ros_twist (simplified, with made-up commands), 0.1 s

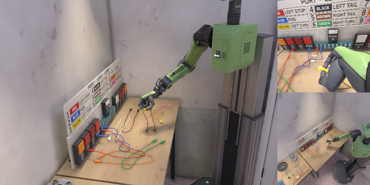R 401 -324 164, 48 36 -80, 51 -85 -8, 1, tips 18 35 106, 19 57 108, 7 46 61, -10 44 55. Base. Camera 1206 824 877, -51 -77 -39, -82 57 -4

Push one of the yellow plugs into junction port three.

twist: {linear: {x: 0.000, y: 0.000, z: 0.000}, angular: {x: 0.00, y: 0.00, z: 0.00}}
gripper: {position: 0.000}
thumb: {thumb_x: 0.000, thumb_y: 0.000, thumb_z: 0.000}
index: {index_x: 0.000, index_y: 0.000, index_z: 0.000}
middle: {middle_x: 0.000, middle_y: 0.000, middle_z: 0.000}
ring: {ring_x: 0.000, ring_y: 0.001, ring_z: 0.011}
cmd_vel: {linear: {x: 0.000, y: 0.000}, angular: {z: 0.00}}
